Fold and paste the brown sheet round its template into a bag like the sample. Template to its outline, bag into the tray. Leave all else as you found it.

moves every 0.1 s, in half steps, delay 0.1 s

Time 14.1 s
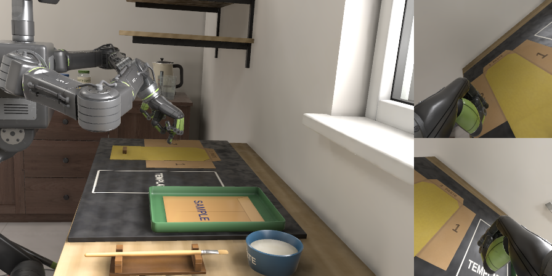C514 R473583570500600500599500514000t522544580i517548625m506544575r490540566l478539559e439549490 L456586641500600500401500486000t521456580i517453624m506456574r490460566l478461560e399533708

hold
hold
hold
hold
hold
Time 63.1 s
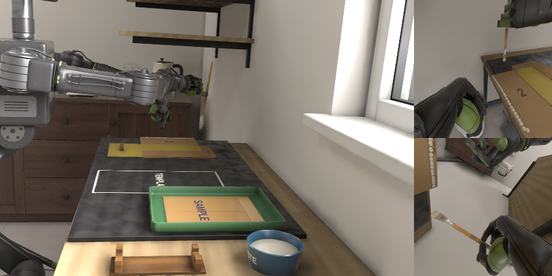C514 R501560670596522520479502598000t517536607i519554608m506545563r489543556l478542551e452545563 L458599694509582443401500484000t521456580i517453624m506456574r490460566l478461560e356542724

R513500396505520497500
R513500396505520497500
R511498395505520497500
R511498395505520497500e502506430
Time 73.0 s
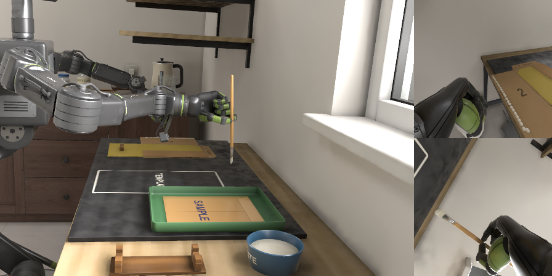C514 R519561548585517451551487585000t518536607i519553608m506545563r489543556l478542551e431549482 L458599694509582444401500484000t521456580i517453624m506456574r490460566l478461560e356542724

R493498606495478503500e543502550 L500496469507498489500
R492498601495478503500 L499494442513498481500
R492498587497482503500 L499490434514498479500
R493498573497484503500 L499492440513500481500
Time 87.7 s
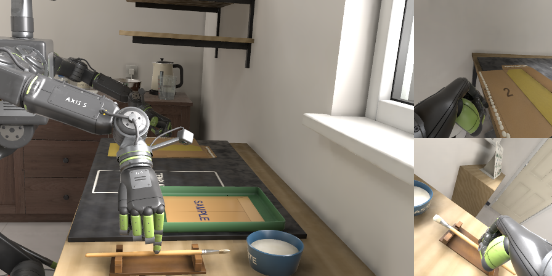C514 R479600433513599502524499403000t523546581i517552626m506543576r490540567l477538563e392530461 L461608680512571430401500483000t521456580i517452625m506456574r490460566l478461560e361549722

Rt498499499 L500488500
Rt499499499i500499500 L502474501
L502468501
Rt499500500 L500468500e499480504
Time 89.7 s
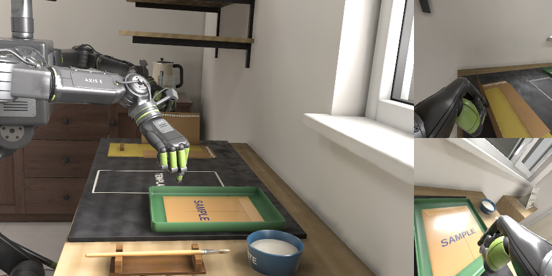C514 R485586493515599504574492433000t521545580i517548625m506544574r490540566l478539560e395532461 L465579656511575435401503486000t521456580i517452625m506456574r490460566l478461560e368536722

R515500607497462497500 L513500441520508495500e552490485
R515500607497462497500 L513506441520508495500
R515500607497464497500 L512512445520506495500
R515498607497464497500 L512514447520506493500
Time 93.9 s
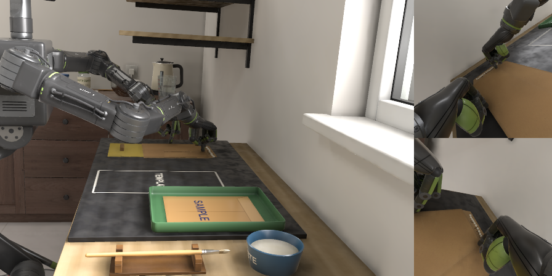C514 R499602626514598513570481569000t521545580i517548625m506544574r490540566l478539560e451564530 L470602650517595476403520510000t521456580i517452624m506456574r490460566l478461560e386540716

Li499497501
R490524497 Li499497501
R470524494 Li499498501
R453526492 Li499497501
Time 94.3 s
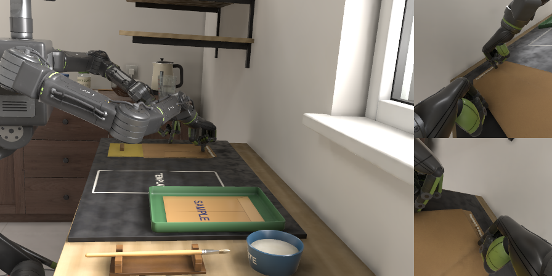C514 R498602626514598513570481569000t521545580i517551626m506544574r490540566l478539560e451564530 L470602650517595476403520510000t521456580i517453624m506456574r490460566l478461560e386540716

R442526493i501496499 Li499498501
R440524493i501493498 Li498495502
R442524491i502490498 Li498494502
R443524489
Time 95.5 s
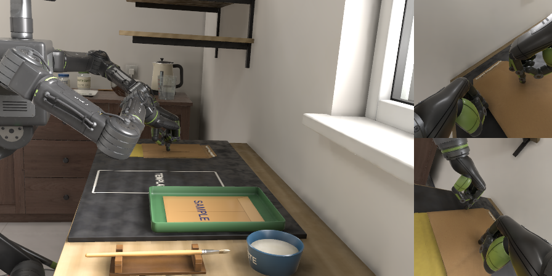C514 R468602621515598514570479568000t521545580i516552626m506543574r490540566l478539560e445573521 L470602650517595475403520510000t521456580i517453624m506456574r490460566l478461560e386540716

R441524489i503483493
R441524489i503484493
R443524489i502485493
R451524491i502487494
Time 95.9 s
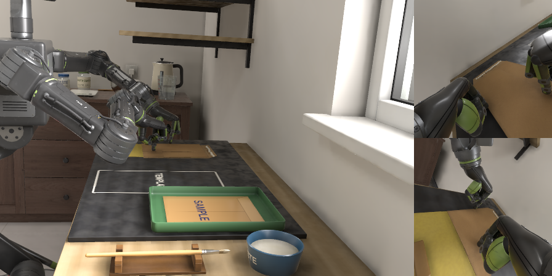C514 R455602619515598514570480568000t521544580i518545623m506543574r490540566l478539560e443575520 L470602650517595475403520510000t521456580i517453624m506456574r490460566l478461560e386540716

R470524494i502489495
hold
Ri502488494
Ri502491496
L499518502
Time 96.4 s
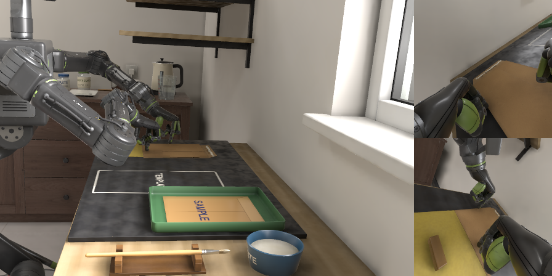C514 R451602618515598513570480568000t521544580i518544623m506543574r490540566l478539560e443577520 L470603650517595476403520510000t521456580i517453624m506456574r490460566l478461560e386540716

Ri502491496 L505492497
L523472490498498506500i499495501e525470490
Ri502491496 L552460476494498507500i499499500
R491522496497498503500i501495498 L573468467491496510500i500503499
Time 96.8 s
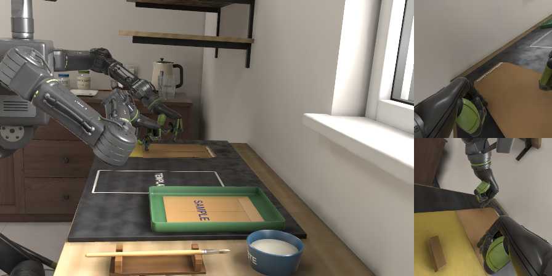C514 R452602618514598513570481569000t521544580i518543623m506543574r490540566l478539560e443577520 L472600649514596475402517509000t521456580i517448626m506456574r490460566l478461560e388537715

L588484463489494512500i501504499
Ri501496498 L597494461487494511500i501504499
L601498462487494511500i500502500
Ri500497499 L601500462487494511500
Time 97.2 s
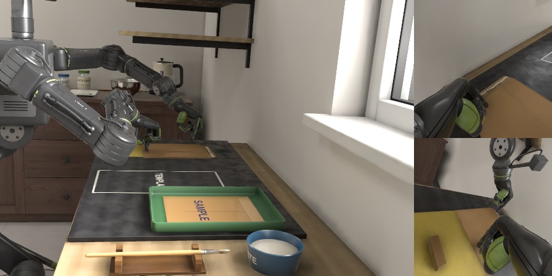C514 R451602618514598513570481569000t521543581i518543623m506543574r490540566l478539560e443577520 L492596640506594467400508505000t521456580i517452625m506456574r490460566l478461560e404533704

Ri500499500 L599500462485494511500
L578510469487496509500
L542530482
Ri500497498 L514536495
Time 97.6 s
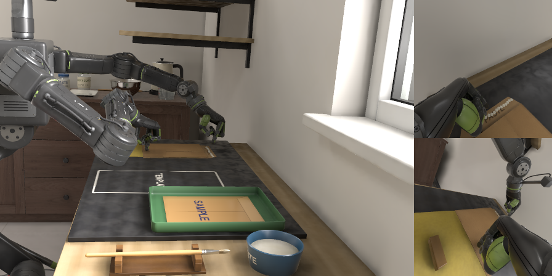C514 R451602618514598514570481569000t521544580i518544623m506543574r490540566l478539560e443577520 L511598632499591458400500501000t521456580i517454624m506456574r490460566l478461560e418540687

Ri500497499
Ri500499499
Ri499500500
Ri500501500 L498500499
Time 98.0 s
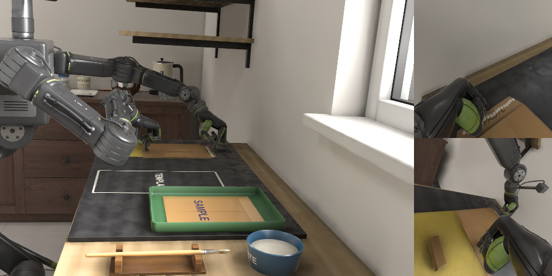C514 R451602618514598514570481569000t521544580i518544623m506543574r490540566l478539560e443577520 L511602632500591458400500501000t521456580i517454624m506456574r490460566l478461560e419543685

hold
Ri499501500
Ri499501501
Ri499502501 L498500499
Le505496497
hold
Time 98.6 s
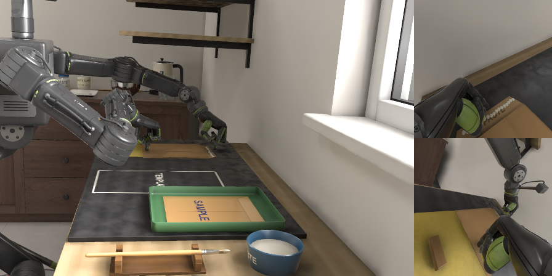C514 R451602618514598514570481569000t521544580i518544623m506543574r490540566l478539560e443577520 L511602632500591458400501501000t521456580i517454624m506456574r490460566l478461560e419543684

hold
Ri499503501 L500498500
L500504500
Ri499504501 L498512499
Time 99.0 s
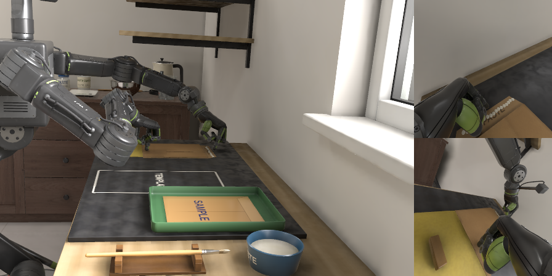C514 R451602618514598514570481569000t521544580i518545623m506543574r490540566l478539560e443577520 L511602632500591458400500501000t521456580i517454624m506456574r490460566l478461560e419543684

L498512499
L499506502
Ri499505502 L499504502499500502500
Ri498507502
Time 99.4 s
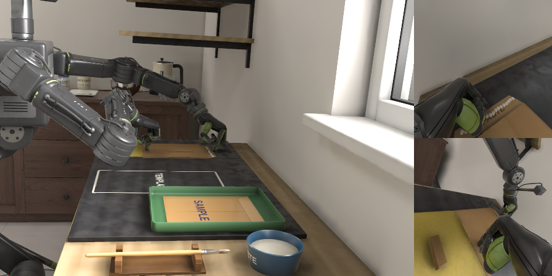C514 R451602618514598514570481569000t521544580i518546623m506543574r490540566l478539560e443577520 L512604632500591458400501501000t521456580i518455624m506456574r490460566l478461560e419544684

Ri498506502 L498504501
hold
Ri498508503 Li499497501
hold
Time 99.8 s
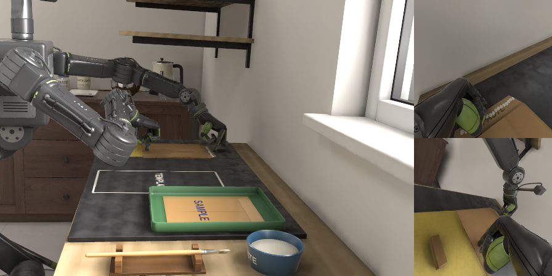C514 R451602618514598514570481569000t521544580i518546623m506543574r490540566l478539560e443577520 L511604632500591458400500501000t521456580i518455624m506456574r490460566l478461560e419544684

Ri499506502 Li499496501
Ri499505501 L492504500i499495501
L486504498
Ri499506501 L480504499i499495502
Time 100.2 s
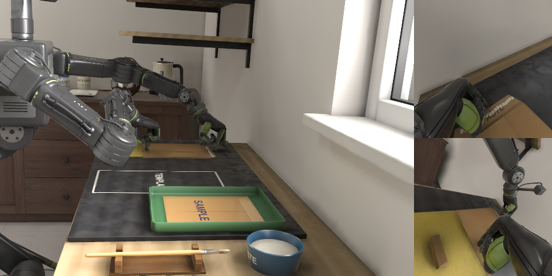C514 R451602618514598514570481569000t521544580i518546623m506543574r490540566l478539560e443577520 L511604632500591458400500501000t521456580i517453624m506456574r490460566l478461560e419544684

Ri499503501 L484504500i499495502
Ri498507503 L488506499
Ri499505502 L490508499i500499500
Ri500499500 Li500501500
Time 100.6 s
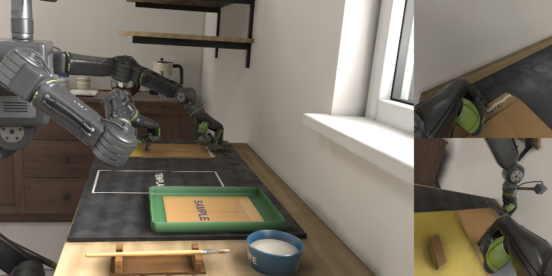C514 R451602618514598514570481569000t521544580i518546623m506543574r490540566l478539560e443577520 L508603631500591458400501501000t521456580i517449626m506456574r490460566l478461560e418542686

Ri499500500
Ri500501501
Ri500499500 Li500502499
Ri500498499
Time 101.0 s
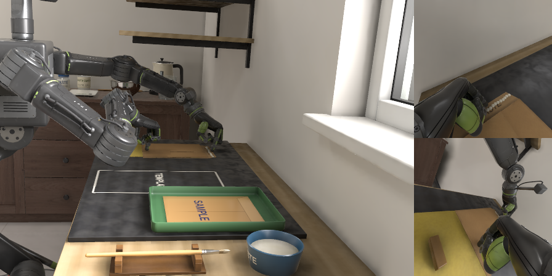C514 R451602618514598514570481569000t521544580i518545623m506543574r490540566l478539560e443577520 L508603631500591458400501501000t521456580i517449625m506456574r490460566l478461560e418542687

Ri501496498 Li500501500
Ri501496498 Li501503499
L492508500i501503499
L490508499i500501500
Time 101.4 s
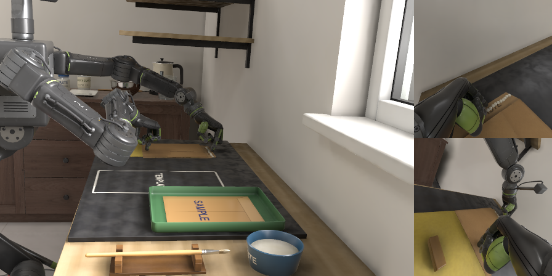C514 R451602618514598514570480569000t521544580i518544623m506543574r490540566l478539560e443577520 L508603632500591458400501501000t521456580i517449625m506456574r490460566l478461560e418542687

R491524496i500496499 L490508497i500504499
Ri500496498 Li500506498
Ri501494497 Li500505498
Ri501495497 Li501507498
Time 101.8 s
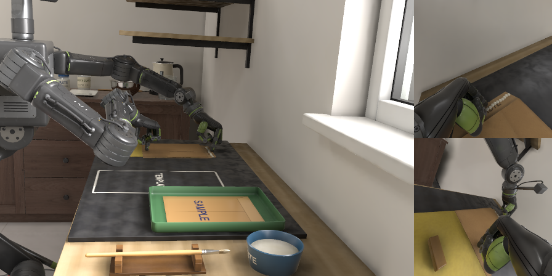C514 R451602618514598514570480569000t521544580i518544623m506543574r490540566l478539560e443577520 L508603631500591458400501501000t521456580i516448626m506456574r490460566l478461560e418542687

Li501505498
Li501509497
Li501506498
Ri501494498 Li501509497
L490508499i501508497
Ri501492496
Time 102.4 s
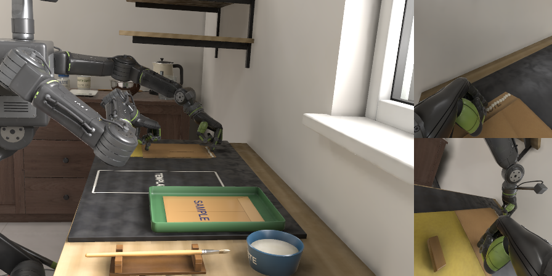C514 R451602618514598514570480569000t521544580i518544622m506543574r490540566l478539560e443577520 L508603631501591458400501501000t521456580i517449626m506456574r490460566l478461560e418542687

L494508498i502509497
Ri501494497 Li501508497
Ri501498499 Li501507497
Ri502498500 L496504499i501504498
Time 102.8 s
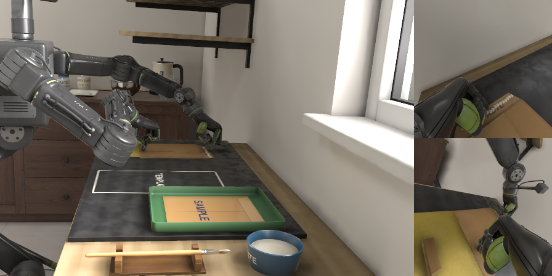C514 R451603618513598513570481569000t521544580i519534617m506543574r490540566l478539560e443577520 L507604631500591458400500501000t521456580i518455623m506456574r490460566l478461560e417542687

Ri500502502 Li500502499
hold
Ri500501501 L494504498
Ri500501501 L492504498i500502499
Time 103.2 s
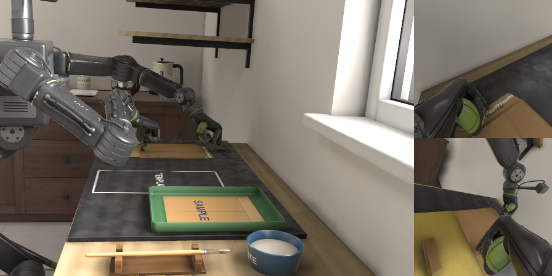C514 R450603618513598513570482569000t521542581i520534618m506543574r490540566l478539560e443577520 L507604631500591458400500501000t521456580i518455623m506456574r490460566l478461560e417542687

Ri500502501
Ri499503501 Li500502499
Ri498505502
Ri498505502 Li500502499
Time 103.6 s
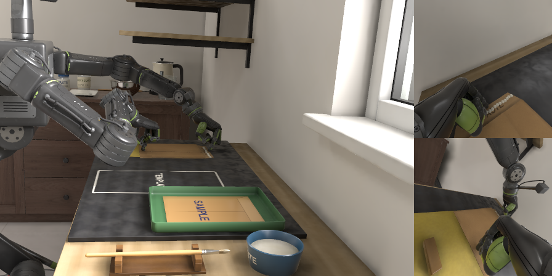C514 R450602618512598513570482569000t521542581i519536620m506543574r490540566l478539560e443577520 L507604631500591458400500501000t521456580i517453624m506456574r490460566l478461560e417542688

Ri497508504 Li500501500
Ri496510504
Li500501499
Ri496511504 L490506497i500502499
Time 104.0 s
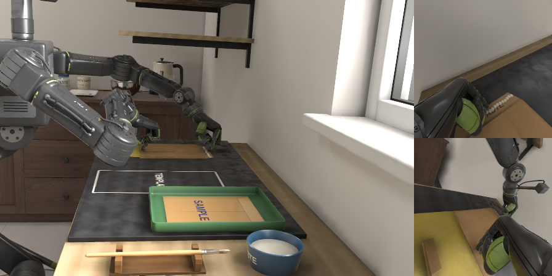C514 R450602618513598513570482569000t521543581i520535619m506543574r490540566l478539560e443577520 L507604631500591458400500501000t521456580i517454624m506456574r490460566l478461560e417542688

Ri495514506 L486506496
L488506497
L494506498i501507497
Li502509497
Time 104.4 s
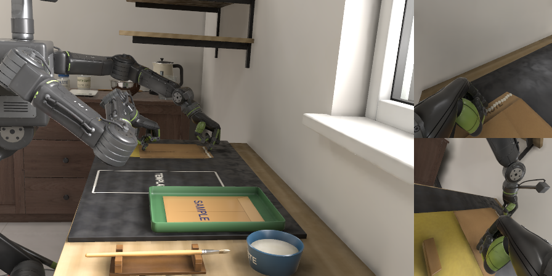C514 R451603618513598513570482569000t521544580i520536618m506543574r490540566l478539560e443577520 L506603631500591458400501501000t521456580i517450625m506456574r490460566l478461560e417541689

Ri495513506 Li502509496
Li501508497
L495506497
Li501509497
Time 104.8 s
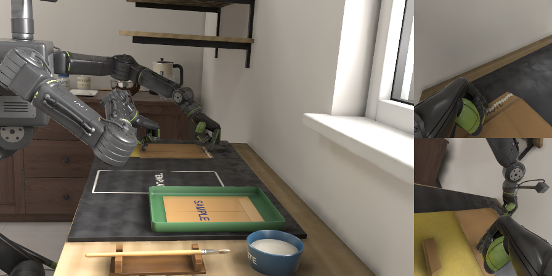C514 R450603618512598513570482569000t521544580i519536619m506543574r490540566l478539560e443577520 L506603631500591458400501501000t521456580i518451625m506456574r490460566l478461560e417541688

Li502509496
hold
L494504498
Ri494514506 L493502496i501508496
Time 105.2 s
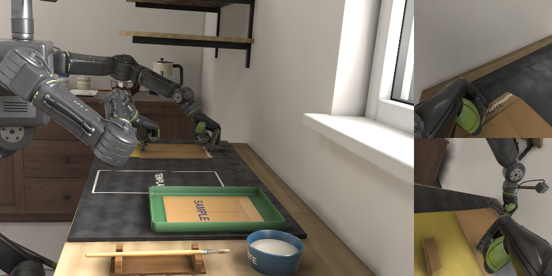C514 R450602618512598513570482570000t521544580i519536619m506543574r490540566l478539560e443577520 L506603631500591458400501501000t521456580i518452625m506456574r490460566l478461560e417541688

L493500496i500508497
Ri494515506 L495496497i501508497
L495492497
Ri494515506 L494488498500500500500i502512495
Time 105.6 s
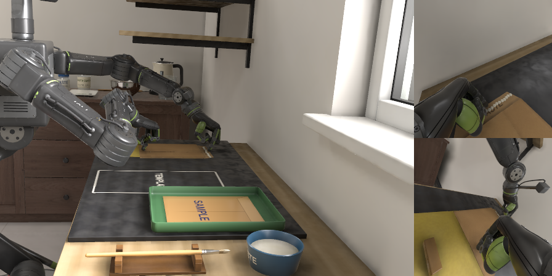C514 R450602618512598513570482570000t521544580i519536619m506543574r490540566l478539560e443577520 L506603631500591458400500501000t521456580i517451625m506456574r490460566l478461560e417541688

Ri494515506 L491486496501500496500i502513494
L488484497503500490500
Ri494516506 L485486496502500486500
L483488495503502480500i502511495
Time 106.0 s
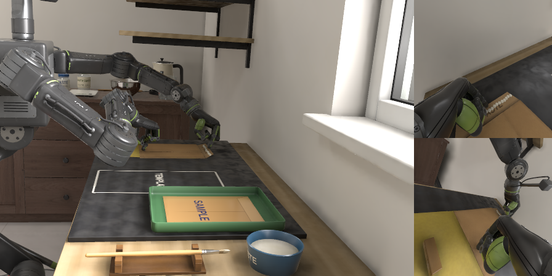C514 R450603618512598513570482570000t521544580i519537619m506543574r490540566l478539560e443577520 L506600631504591459400504500000t521456580i517451625m506456574r490460566l478461560e416538690

L481492495504502478500
Ri494514506 L481494495504502478500i502510496
L486498496504500486500
Li502509496
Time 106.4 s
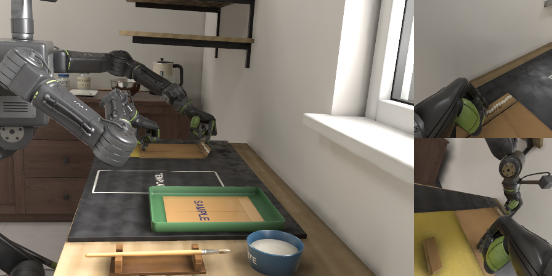C514 R450603618512598513570482570000t521544580i519538619m506543574r490540566l478539560e443577520 L504597631517590461402519501000t521456580i518455623m506456574r490460566l478461560e412539695

Ri495513506 Li501509496
Ri495512506 Li501507496
Li501506497
Ri496511505 Li501506496
